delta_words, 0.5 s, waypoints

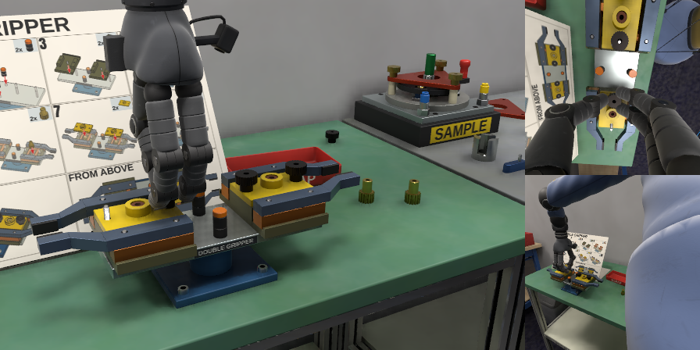R -99 241 575, 0 100 0, 48 0 -88, 12, tips 0 -18 176, 15 15 178, -15 17 178. Camera 362, 0 38 93, 100 0 0

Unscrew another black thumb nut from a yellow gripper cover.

R left 2 near 2 ccw 40 close 11t500523489i500482492m500480492
